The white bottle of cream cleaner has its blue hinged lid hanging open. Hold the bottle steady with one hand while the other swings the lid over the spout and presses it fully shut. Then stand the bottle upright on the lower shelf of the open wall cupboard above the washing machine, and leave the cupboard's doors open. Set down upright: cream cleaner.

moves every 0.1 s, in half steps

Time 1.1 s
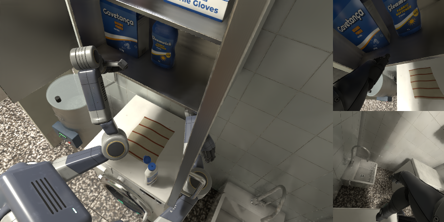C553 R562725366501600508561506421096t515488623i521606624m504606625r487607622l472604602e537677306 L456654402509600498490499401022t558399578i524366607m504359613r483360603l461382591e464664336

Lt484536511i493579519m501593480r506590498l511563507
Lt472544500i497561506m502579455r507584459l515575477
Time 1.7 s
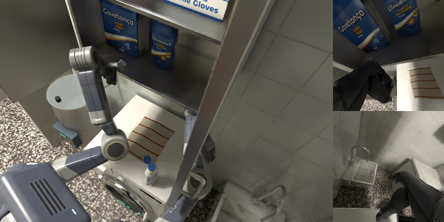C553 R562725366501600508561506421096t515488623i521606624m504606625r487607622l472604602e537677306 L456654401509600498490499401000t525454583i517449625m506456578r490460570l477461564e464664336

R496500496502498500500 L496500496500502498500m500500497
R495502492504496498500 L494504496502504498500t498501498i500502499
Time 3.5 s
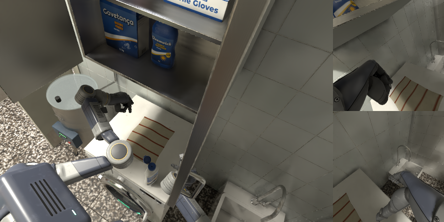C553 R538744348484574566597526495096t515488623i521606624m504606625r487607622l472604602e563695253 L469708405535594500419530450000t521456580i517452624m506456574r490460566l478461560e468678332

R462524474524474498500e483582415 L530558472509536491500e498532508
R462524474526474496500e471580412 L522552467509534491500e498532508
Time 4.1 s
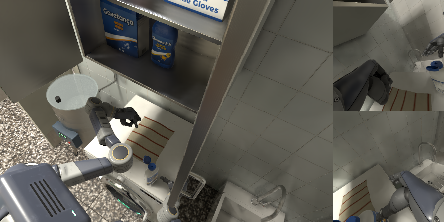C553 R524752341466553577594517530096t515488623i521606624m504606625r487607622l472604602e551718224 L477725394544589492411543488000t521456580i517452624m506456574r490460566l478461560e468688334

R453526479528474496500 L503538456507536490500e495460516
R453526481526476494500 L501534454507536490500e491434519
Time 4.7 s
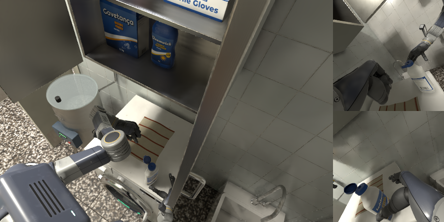C553 R511759336450536579585502553096t515488623i521606624m504606625r487607622l472604602e526733205 L477736380548586482417551523000t521456580i517452624m506456574r490460566l478461560e464673341

R488506497504496498500e490506497 L496514476504518496500e489488513
R496502498502498500500 L497510484502512498500e494492508
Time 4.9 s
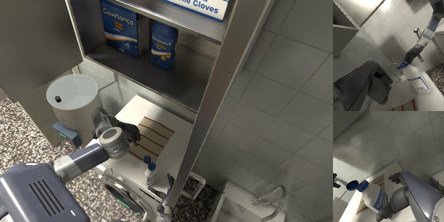C553 R510760336449535578584500555096t515488623i521606624m504606625r487607622l472604602e524734205 L477738377548585480421552531000t521456580i517452624m506456574r490460566l478461560e462672342

L497506492500506498500
L496500496
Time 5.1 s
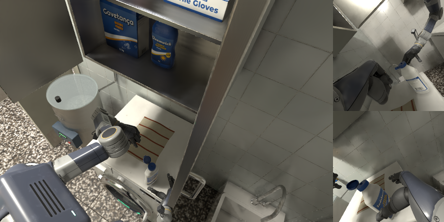C553 R510760336448534578583500555096t515488623i521606624m504606625r487607622l472604602e524734205 L477739375548585478423553535000t521456580i517452624m506456574r490460566l478461560e462671343

L496498498500500500500
hold
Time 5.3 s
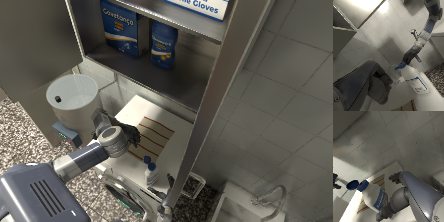C553 R510760336448534578583500555096t515488623i521606624m504606625r487607622l472604602e524734205 L477739375549585478423553535000t521456580i517452624m506456574r490460566l478461560e462671343

hold
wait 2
R496498498 L496500498
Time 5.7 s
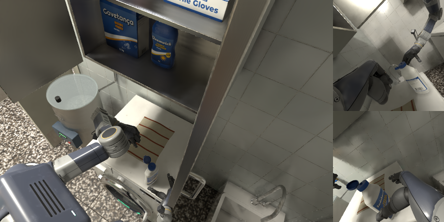C553 R510760336448534578583500555096t515488623i521606624m504606625r487607622l472604602e524734205 L477739375548585478423553535000t521456580i517452624m506456574r490460566l478461560e462671342

hold
hold
hold
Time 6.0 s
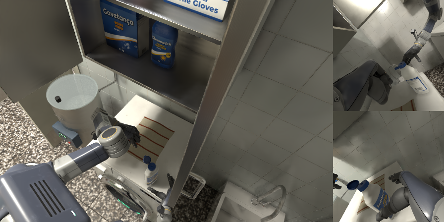C553 R509760336448534578583500555096t515488623i521606624m504606625r487607622l472604602e524734205 L477739375548585478423553535000t521456580i517452624m506456574r490460566l478461560e462671342

R494502504 L500500496e498494502
R487506509 L505504490e496486502
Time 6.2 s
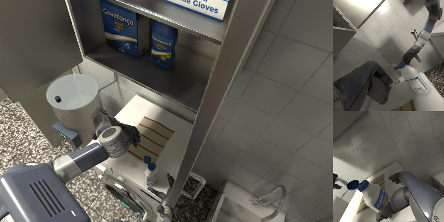C553 R509760336448534578583500555096t515488623i521606624m504606625r487607622l472604602e524734205 L477739375548585478423553535000t521456580i517452624m506456574r490460566l478461560e462671342

R481510519 L511508485e498484498
R474514530 L517512481e502494494
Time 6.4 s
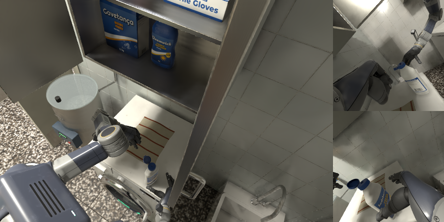C553 R507761338448534578583500555096t515488623i521606624m504606625r487607622l472604602e524736207 L478740373548585478423553535000t521456580i517452624m506456574r490460566l478461560e462669342

R465518540 L519514479e509500487
R461522544m500499500 L517514479e509504487
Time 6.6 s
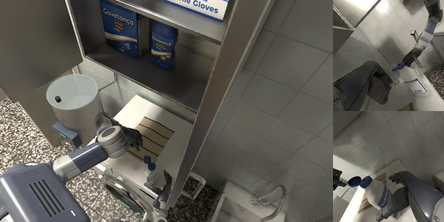C553 R504763343448534578583500556096t515488623i521606624m504606625r487607622l472604602e523739212 L481742371548585478423553535000t521456580i517452624m506456574r490460566l478461560e463669341

R465520542 L513510483
R472516534t500504501i500496501m500496500r500496500l500497502 L507506488
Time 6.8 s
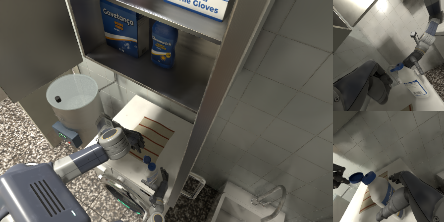C553 R500766348448534578583500555096t515488623i521606624m504606625r487607622l472604602e522744217 L482743369548585478423553535000t521456580i517452624m506456574r490460566l478461560e464669339

R479512523m500495500r500495500 L501502492
R485506511t500505501i500494501m500495500r500495500l500497502 L498498496500502500500
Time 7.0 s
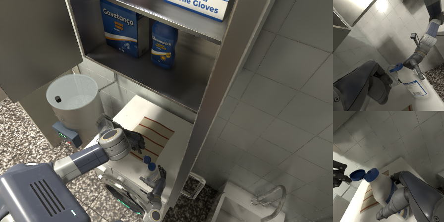C553 R498767350448534578583500556096t515490624i521603625m504604625r488604622l472603603e520746220 L483743369548585478423553535000t521456580i517452624m506456574r490460566l478461560e464669339

R494502504t500507500i500494500m500495500r500495500l500496502 L498498498
Rt500506500i500498500m500495500r500495500
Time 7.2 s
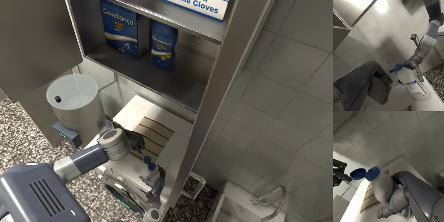C553 R497768351448534578583500555090t515495624i521599625m504600625r488600622l472600605e520746221 L483743368548585478423553535000t521456580i517452624m506456574r490460566l478461560e464669339

Rt500505500i500502500m500495500r500495500l500497501
Rt500506500m500495500r500495500
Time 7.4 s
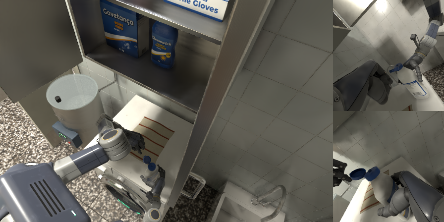C553 R497768351448534578583500555084t515499624i521600625m504596625r488597622l472597606e520746221 L483743368548585478423553535000t521456580i517452624m506456574r490460566l478461560e464669339

Rt500506500i500501500m500499500r500495500
Rt500506500m500501500r500501500l501494503
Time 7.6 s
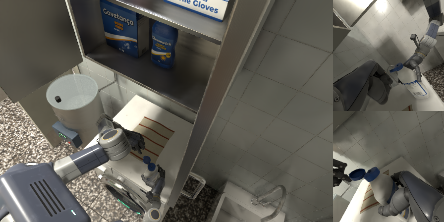C553 R497768351448534578583500555080t515503624i521601625m504595625r488595621l472597606e520746221 L483743368548585478423553535000t521456580i517452624m506456574r490460566l478461560e464669339

Rt500505500r500502500l501486504
Rt500505500m500501500
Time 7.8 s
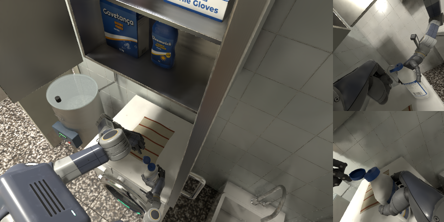C553 R497768351448534578583500555078t515506624i521600625m504597625r488596622l473587609e520746221 L483743368548585478423553535000t521456580i517452624m506456574r490460566l478461560e464669339

Rt500505500l500493501
Rt500505500i500497501m500498500r500499500l499508498
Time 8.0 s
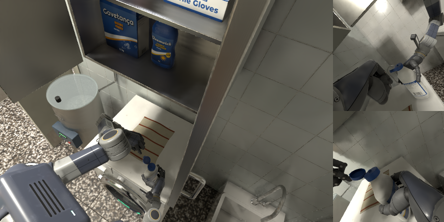C553 R497768351448534578583500555077t515507624i521601625m504597625r488597622l473584610e520746221 L483743368548585478423553535000t521456580i517452624m506456574r490460566l478461560e464669339

Rt501516500i500491502m500495500r500498500l500510498
Rt501526497i500485502m500492500r500496500
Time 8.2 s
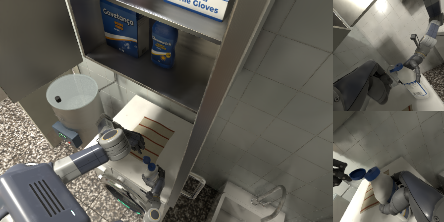C553 R497768351448534578583500555072t515509624i521598626m504595625r488596621l472593608e520746221 L483743368548585478423553535000t521456580i517452624m506456574r490460566l478461560e464669339

Rt501528496i499486502m500492500r500495501
Rt501529495i499486501m500490500l500499500
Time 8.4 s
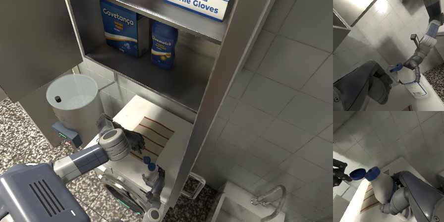C553 R497768351448534578583500555070t515511624i521596626m504595625r487596622l473594607e520746221 L483743368548585478423553535000t521456580i517452624m506456574r490460566l478461560e464669339

Rr500494501
Ri500486501r500495500 Le509518491
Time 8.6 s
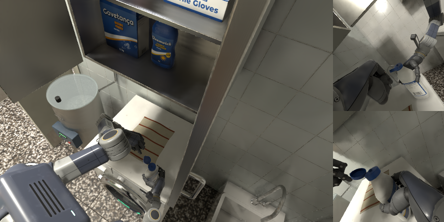C553 R497768351448534578583500555069t515511624i520595626m504595625r487596622l473593608e519746221 L483743368548585478423553535000t521456580i517452624m506456574r490460566l478461560e464669339

Ri500487501 Le515532483
L500500496
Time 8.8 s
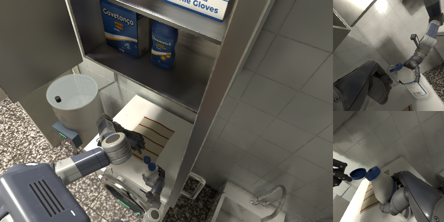C553 R497768351448534578583500555069t515511624i521595626m504595625r487596621l472593607e520747221 L483743368548585478423553535000t521456580i517452624m506456574r490460566l478461560e466673337

L505502488
L511500479
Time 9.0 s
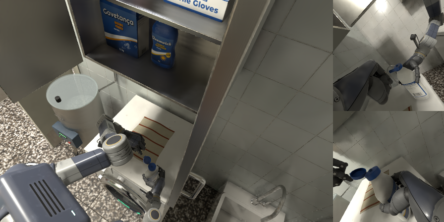C553 R497768351448534578583500555069t516511624i521595626m504595625r487596621l472593607e520746221 L484744367548585478423553535000t521456580i517452624m506456574r490460566l478461560e466673336

L518494471
L524484467e510476469
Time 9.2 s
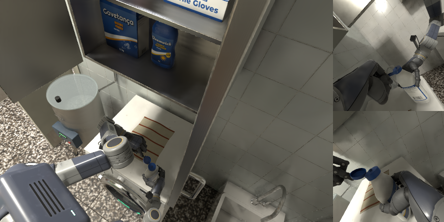C553 R497768351448534578583500555069t516511624i521595626m504595625r487596621l472593607e520746221 L486743364548585478423553535000t521456580i517452624m506456574r490460566l478461560e467673333

L524474469e506466470
L522468473e506470468
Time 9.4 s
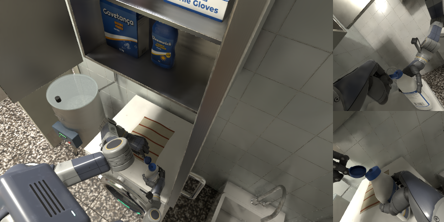C553 R497768351448534578583500555069t516511624i521595626m504595625r487596621l472593607e520747221 L489740360548585478423553535000t521456580i517453624m506456574r490460566l478461560e468669329

L522470473i500499500e506474466
L524478469e506476464
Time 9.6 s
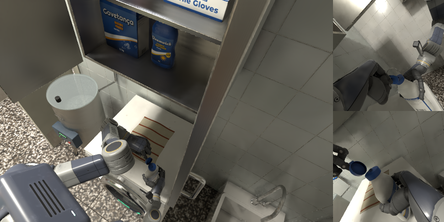C553 R497768351448534578583500555069t516511624i521595626m504595625r487596621l472593607e520747221 L491737358548585478423553535000t521456580i517453624m506456574r490460566l478461560e469666325

L528490466e508490462
L528500468i500498501e510504465
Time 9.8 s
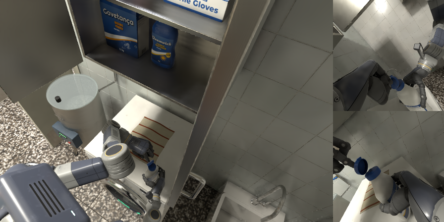C553 R497768351448534578583500555069t516511624i521595626m504595625r487596621l472593607e520747221 L495736354548585478423553535000t521456580i518454624m506456574r490460566l478461560e470664321

L526510470i500498501
L517520477
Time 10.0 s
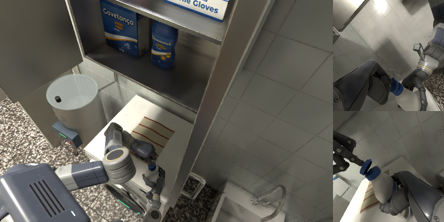C553 R497768351448534578583500555069t516511624i521595626m504595625r487596621l472593607e520746221 L498738351548585478423553535000t521456580i518453624m506456574r490460566l478461560e471665317

L507526488
L498524498
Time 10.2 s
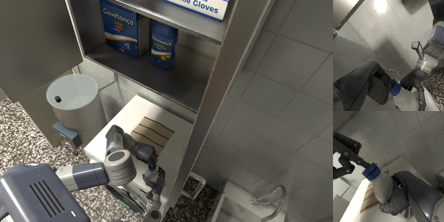C553 R497768351448534578583500555069t516511624i521595626m504595625r487596621l472593607e520746221 L499740350548585478423553535000t521456580i518452624m506456574r490460566l478461560e471667316

L492522501
Rt499527496m500489500r501494501 L492524503i500501500
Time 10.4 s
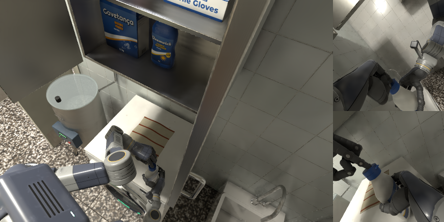C553 R497767351448534578583500555069t516511624i520595626m504595625r487596621l472593607e520746221 L498741350549584478423554535000t521456580i517449625m506456574r490460566l478461560e472668317

L494526504i500503499
L494528504i500505498
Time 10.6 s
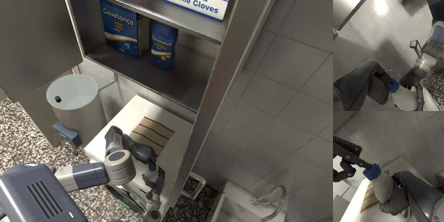C553 R497767351448534578583500555069t516511624i520595626m504595626r487596622l472593607e520746221 L498742350550584477424555536000t521456580i517446626m506456574r490460566l478461560e472669318

L496526504502498504500
hold
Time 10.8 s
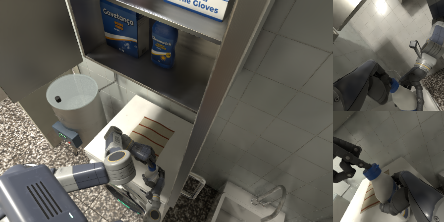C553 R497767351448534578583500555069t516511624i520595626m504595626r488596622l472593607e520746222 L497742350550583477424555535000t521456580i516447626m506456574r490460566l478461560e472670318

L500526504i501508498
Li501508498
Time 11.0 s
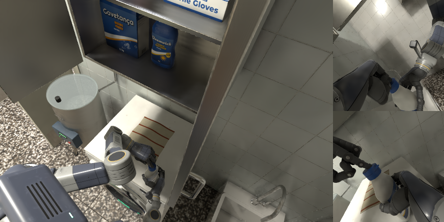C553 R497767351448534578583500555069t516511624i520595626m504595626r488596622l472593607e520747222 L497742350550583477424555535000t521456580i516447626m506456574r490460566l478461560e472670318

L498522504i501510497
L498514504
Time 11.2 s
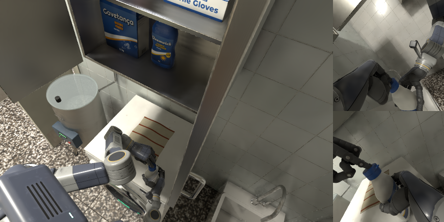C553 R497767351448534578583500555069t516511624i520595626m504595626r488596622l472593607e520747222 L497742350550584477424555535000t521456580i516446626m506456574r490460566l478461560e472670318

L500498504i502512496e498488498
L500476504i502512496e497476492
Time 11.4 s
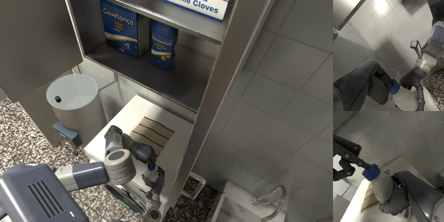C553 R497768352448534578583500556069t515511624i521594626m504595626r488596622l472593607e520747222 L497740351549585478423553535000t521456580i517453624m506456574r490460566l478461560e471668318

R504494498i501489501m500490499r500495500 L493456516500496502500i502511496e496480494
R502486498500502500500 L478448537500494498500i500502499
